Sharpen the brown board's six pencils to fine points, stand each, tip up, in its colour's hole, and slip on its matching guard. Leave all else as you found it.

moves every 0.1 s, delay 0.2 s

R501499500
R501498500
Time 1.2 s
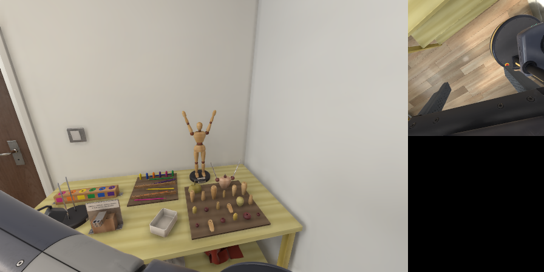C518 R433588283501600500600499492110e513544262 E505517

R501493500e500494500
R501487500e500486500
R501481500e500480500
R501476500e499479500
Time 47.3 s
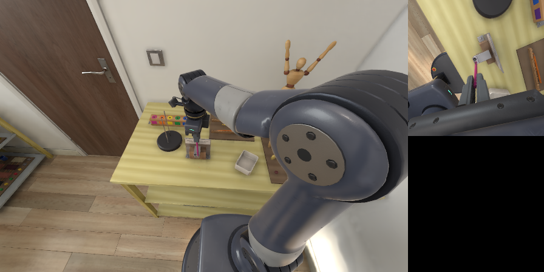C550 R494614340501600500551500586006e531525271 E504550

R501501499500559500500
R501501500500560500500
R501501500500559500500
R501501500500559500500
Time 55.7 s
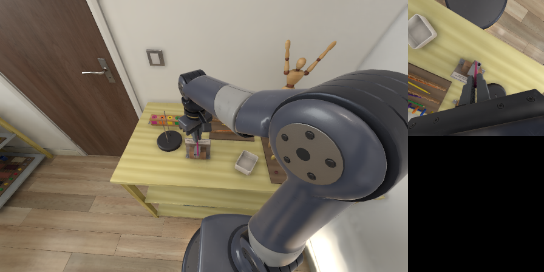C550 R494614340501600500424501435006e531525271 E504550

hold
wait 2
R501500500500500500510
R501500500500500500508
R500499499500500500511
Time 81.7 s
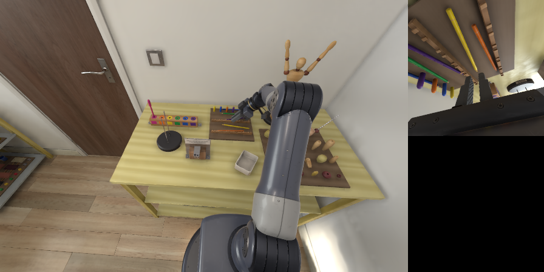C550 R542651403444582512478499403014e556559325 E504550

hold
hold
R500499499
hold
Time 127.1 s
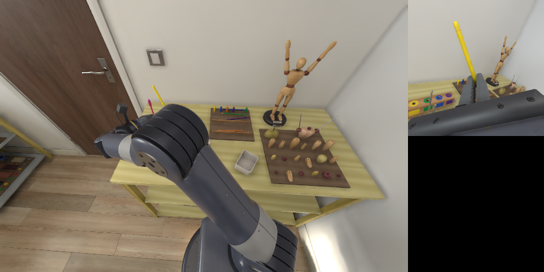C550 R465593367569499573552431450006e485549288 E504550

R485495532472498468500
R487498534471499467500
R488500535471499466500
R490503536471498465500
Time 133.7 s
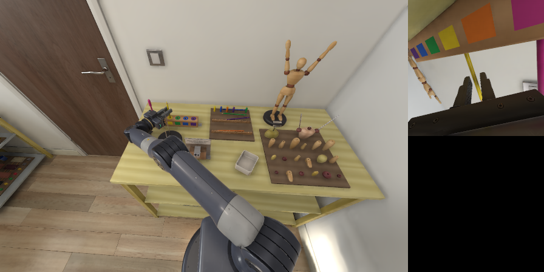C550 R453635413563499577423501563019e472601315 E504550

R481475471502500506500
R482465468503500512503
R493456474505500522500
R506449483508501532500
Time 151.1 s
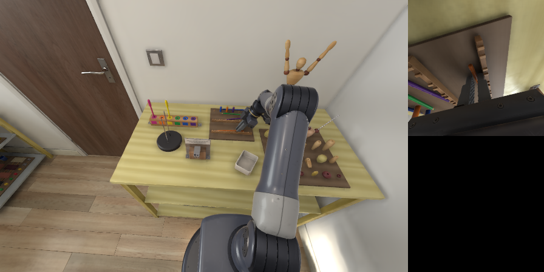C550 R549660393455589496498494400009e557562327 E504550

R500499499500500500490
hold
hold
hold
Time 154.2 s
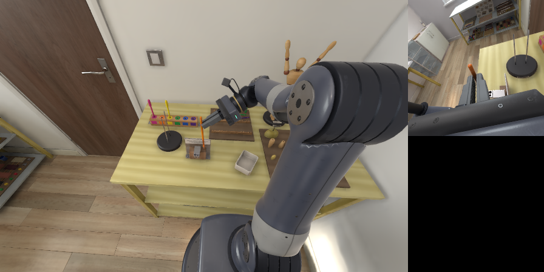C550 R496600341415546475475506597006e541528285 E504550

R501514499
R501505500
hold
hold
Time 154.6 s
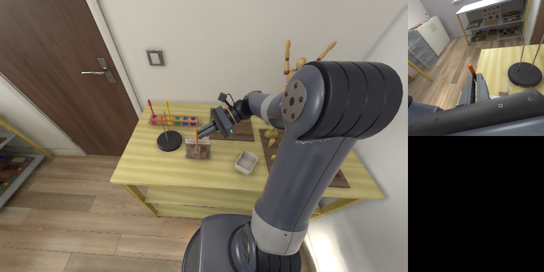C550 R494608340414545475472500596006e541530289 E504550

hold
R501500499
R501503499
R501505500
R500505500
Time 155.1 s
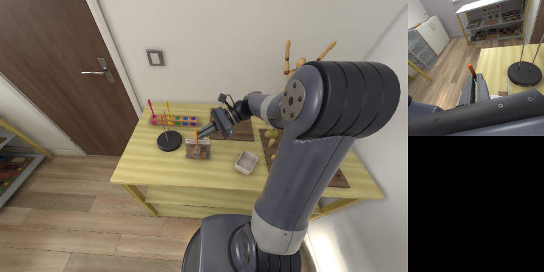C550 R494609340414545475472500596006e541530289 E504550

R500505499
R500506499
R501506500
R501505500
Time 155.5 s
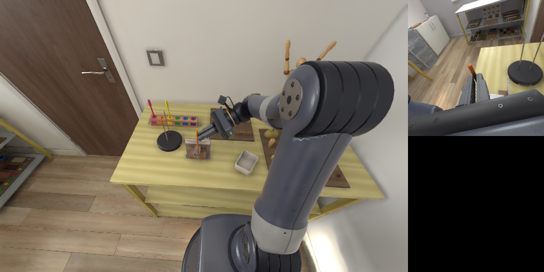C550 R494611340414545475472500596006e541531291 E504550

R501505499
R500505499
R500504499
hold
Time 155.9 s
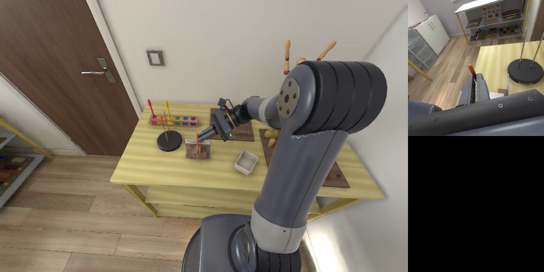C550 R494614340414545475472500596006e541531293 E504550

hold
hold
R501499500501500500510
R501499500501500500508
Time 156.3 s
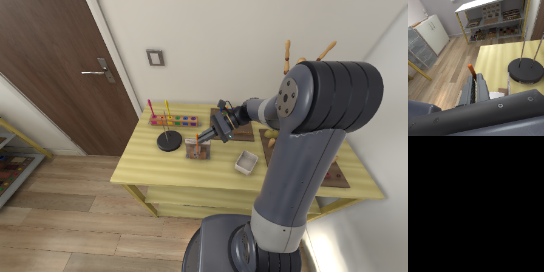C550 R494615340414545475472500596006e541531293 E504550

hold
hold
R500500499500498498508
R500499499501494495500
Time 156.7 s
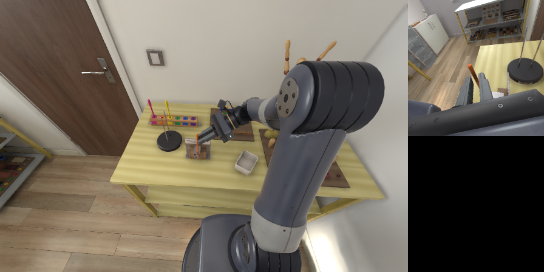C550 R494615340414545475472500596014e541531293 E504550

R501499500504486491500
R501499500507478486500
R500499501510472483500
R500498501514468482500
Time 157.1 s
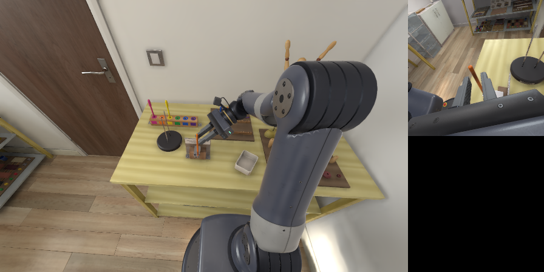C550 R494615340428558462453500588022e538532294 E504550

R500498500518464482500
R500498499521463484500
R499497499524461486500
R500498499527460489500
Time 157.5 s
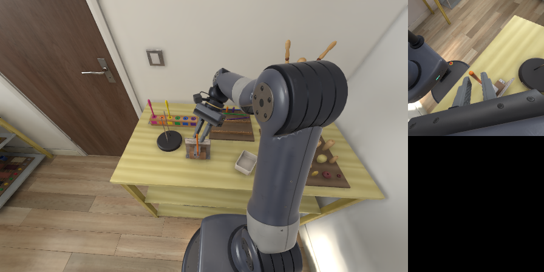C550 R494614341476586455412499547022e530532293 E504550

R500498499528460493493
R501498498527461498500
R501499498523467501500
R501499498516478502500
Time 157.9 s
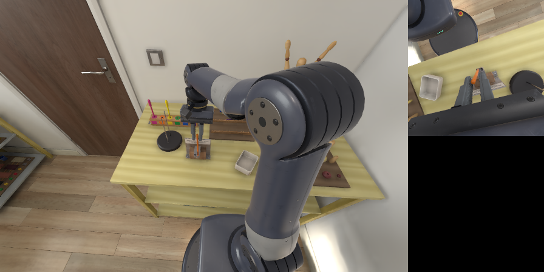C550 R494613341501599483400500495015e528527279 E504550

R501499499509487502500
R501499500504495501500
R501500500
hold
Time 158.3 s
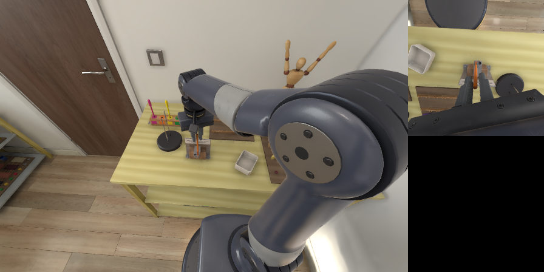C550 R494613341501600500404501472015e531525271 E504550

hold
hold
hold
R502500500
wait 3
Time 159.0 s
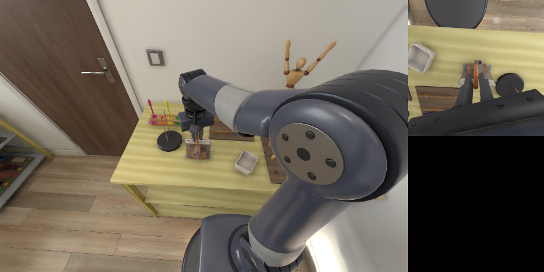C550 R494613341501600500404501473015e531525271 E504550

R501500500500500500485
hold
hold
hold
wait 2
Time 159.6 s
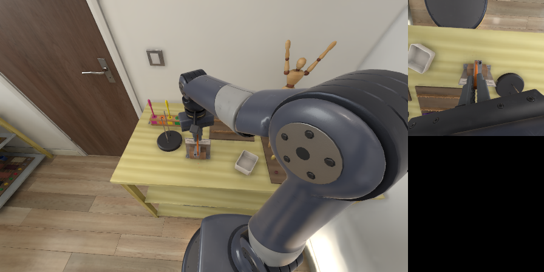C550 R494614341501600499404500473006e531525271 E504550

R501500499500513500500
R501500499501537500500
R501501500500554499500
R501501500500558499500
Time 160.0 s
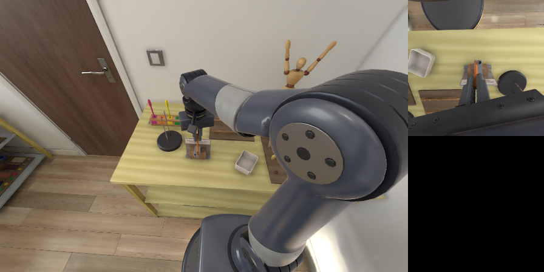C550 R494614341500600500400500499006e531525271 E504550

R501501500500560500500
R501501500501559500500
R501501500500559499500
R501501500500559500500
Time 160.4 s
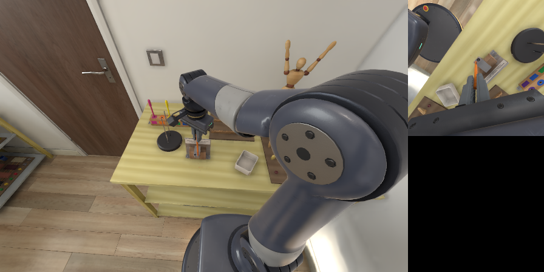C550 R494614341501600500436501577006e531525271 E504550

R501501500500560500500
R501501500501560500500
R501501500501559500500
R501501500501560500500
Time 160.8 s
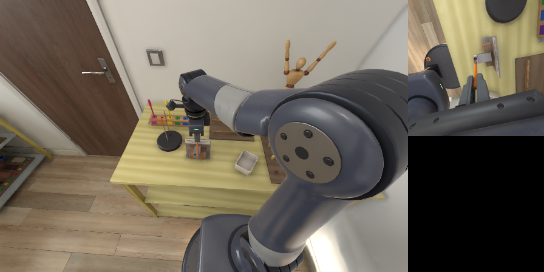C550 R494614341501600499520500598006e531525271 E504550

R501501500500559500500
R501501500500559500500
R501501500501560499500
R501501500501560499500
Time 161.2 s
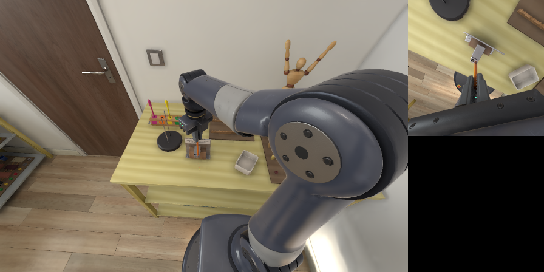C550 R494614340501600499594500535006e531525272 E504550

R501501500501560499500
R502501500500560500500
R502501500500560500500
R501501500500559499500
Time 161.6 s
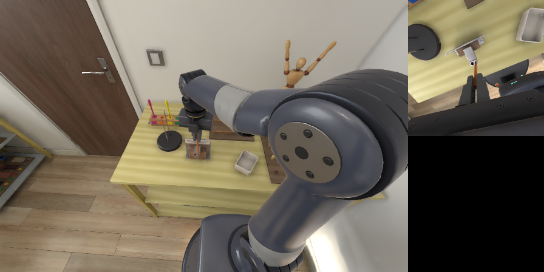C550 R494614341500600499585499448006e531525271 E504550

R501501500500559499500
R501501500500559499500
R501501500500560499500
R501501500500560499500
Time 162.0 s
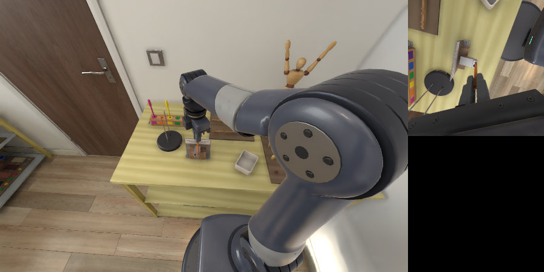C550 R494614341500600499524499403006e531525271 E504550

R501501499501561500500
R501501499501561500500
R501501500500546500500
R501501500500522500500
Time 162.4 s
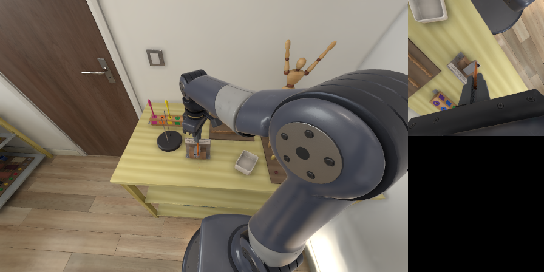C550 R494614340500600500439500421006e531525271 E504550

R501501500
hold
hold
R501500500500500500500
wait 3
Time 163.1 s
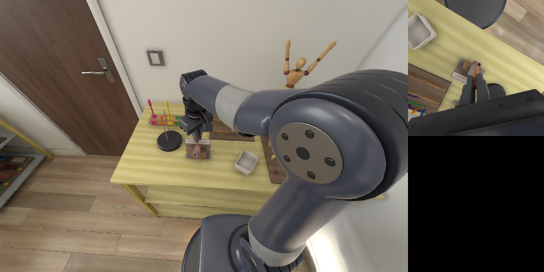C550 R494614341500600499424500435006e531525271 E504550

R501500500500500500510
R501500500500500500508
hold
hold
R500499499501490500500
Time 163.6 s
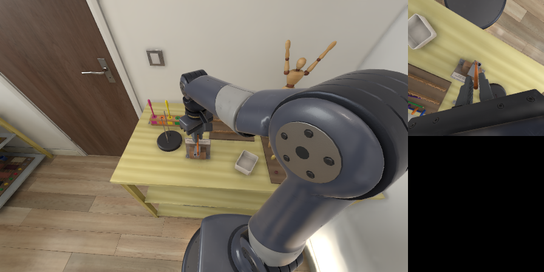C550 R494614341500600499424499435014e531525271 E504550

R500499499501467500500
R501499498500449500500
R501499499500442500500
R501499500500440500500
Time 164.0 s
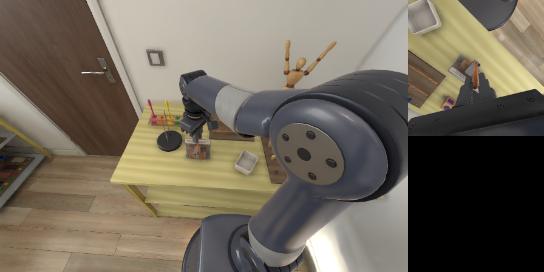C550 R494614340500600500458500409014e531525271 E504550

R501500500500440500500
R501500499500440500500
R501499499500441500500
R501499500500440500500
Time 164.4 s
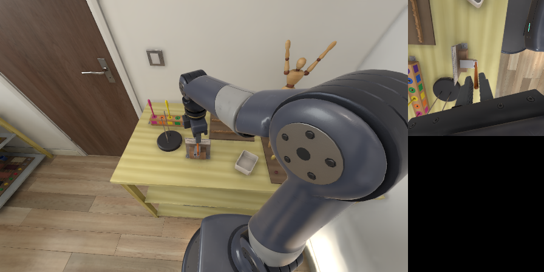C550 R494614340501600499545499411014e531525271 E504550

R501500500499439500500
R501500500499440500500
R500499500500440500500
R501499499500440500500
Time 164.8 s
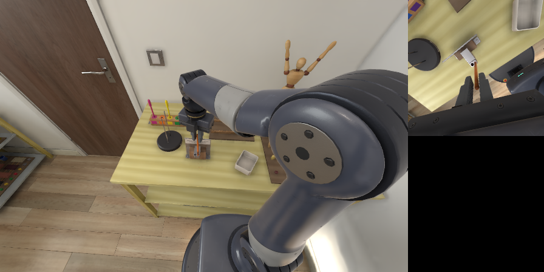C550 R494614340501600499598499480014e531525271 E504550

R501499499500440500500
R501500500500440500500
R501500500500441500500
R501499500500440500500
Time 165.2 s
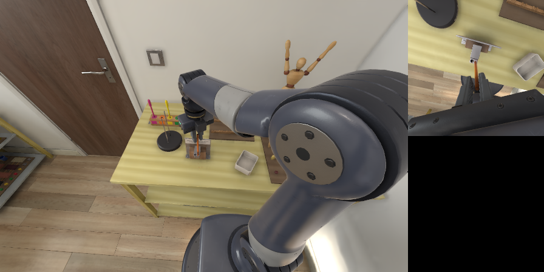C550 R494614340502600500576499565014e531525271 E504550

R501499500500441500500
R501499499500440500500
R501500499499441500500
R500500500500439500500
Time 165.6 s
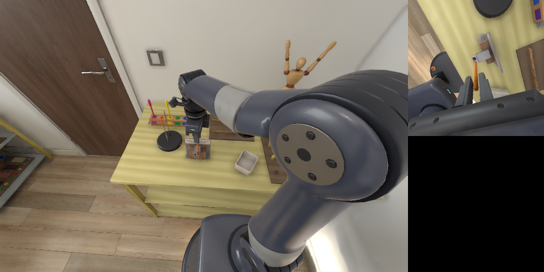C550 R494614340501600500498500600014e531525271 E504550

R500500500500440500500
R501499499500441500500
R501499500500441500500
R501499500500440500500
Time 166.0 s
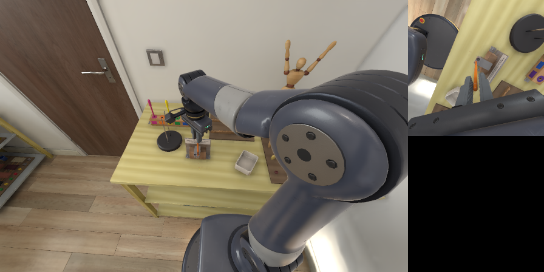C550 R494614340501600500414501550014e531525271 E504550

R501499500500440500500
R501500499500450500486
R501500499500472500500
hold
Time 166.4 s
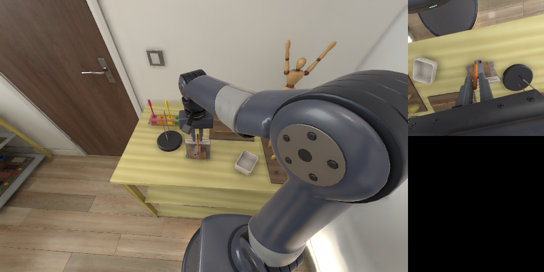C550 R494613340501600500402501480010e531525271 E504550

hold
R501500500500510500500
R501500500500533500500
R501501500500552500500
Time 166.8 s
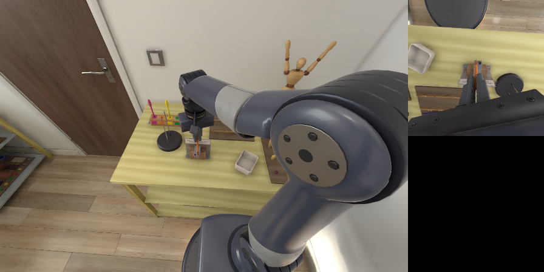C550 R494614340501600500401501484006e531525271 E504550

R501501500500559500500
R501501500500559500500
R501501500500560499500
R501501499500560499500
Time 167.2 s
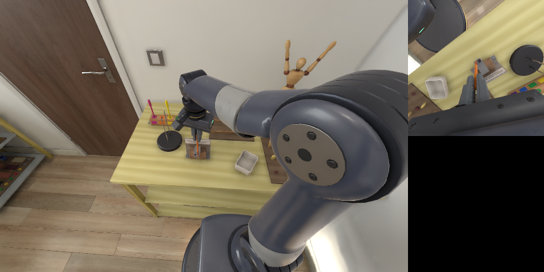C550 R494614340500600500417500556006e531525271 E504550

R501501499500560500500
R501501499500561500500
R501501500500560500500
R501501500500559499500
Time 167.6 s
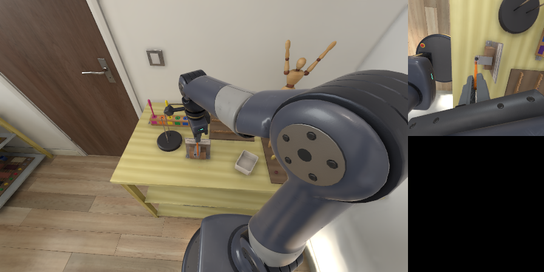C550 R494614340501600500494500600006e531525271 E504550

R501501500500560500500
R501501499500560500500
R501501499500560500500
R501501500500559500500
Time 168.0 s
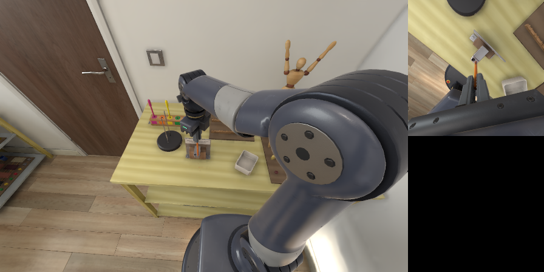C550 R494614340501600499574500567006e531525271 E504550

R501501500500559500500
R501501500500559499500
R501501500500559499500
R502501500500560499500
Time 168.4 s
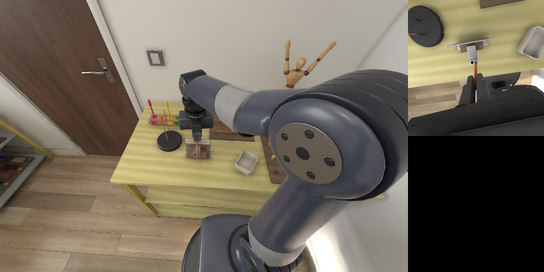C550 R494614340501600499599499484006e531525271 E504550

R502501499500560500500
R502501499500560499500
R501501499500559499500
R501501499500560499500
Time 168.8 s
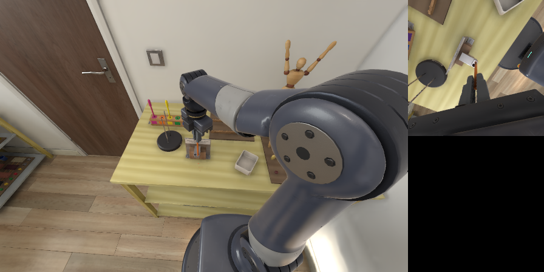C550 R494614340500600499539499408006e531525271 E504550

R501501499500560499500
R501501499500560500500
R501501500500560500500
R501501500500551500500
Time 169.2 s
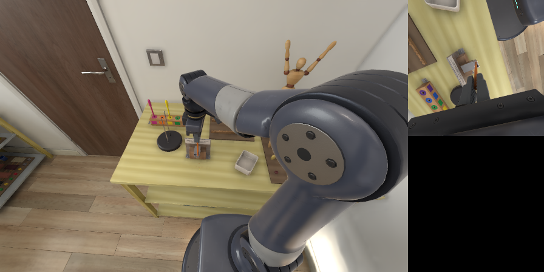C550 R494614340500600500462500407006e531525271 E504550

R501501500500527500500
R501501499500508500500
hold
hold
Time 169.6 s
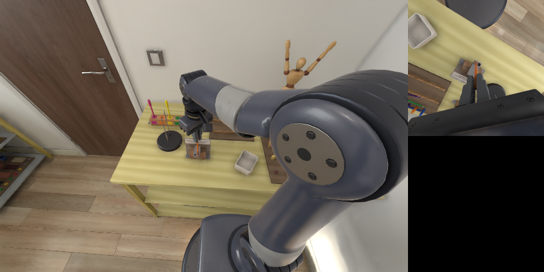C550 R494614340500600500424500435006e531525271 E504550

R501501500500499500510
R501501500500499500508
hold
hold
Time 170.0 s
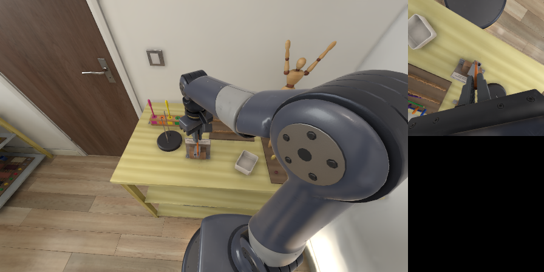C550 R494614341500600500424500435014e531525271 E504550

R501499499500490500500
R501498499500467500500
R500498499500449500500
R500499500500441500500
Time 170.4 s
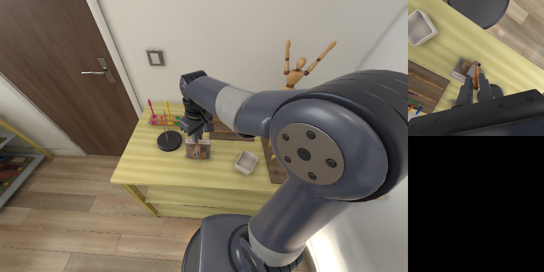C550 R494614340500600500440500420014e531525271 E504550

R501499500500440500500
R501499500500440500500
R501499499500440500500
R501500499500440500500
